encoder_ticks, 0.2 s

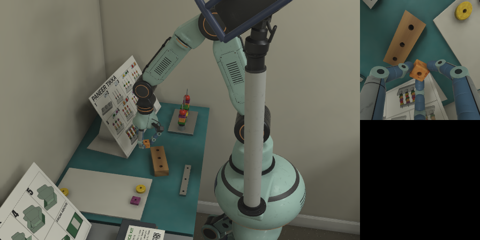R joints -10 11 126 -2 34 -25, 357 65 119, 1 1 -100, 81 58 1, 28, tips 0 -21 146, 20 11 146, -19 10 146. Torso joints 269. Base. Camera -152 996 978, 30 -76 -58, -92 -39 4
1939,2177,3483,2030,2433,1765,28,0,-21,146,20,11,146,-19,10,146,269,0,0,2048

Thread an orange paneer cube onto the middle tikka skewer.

2026,2142,3492,2044,2460,1707,13,0,-14,143,8,6,141,-7,6,141,269,0,0,2048
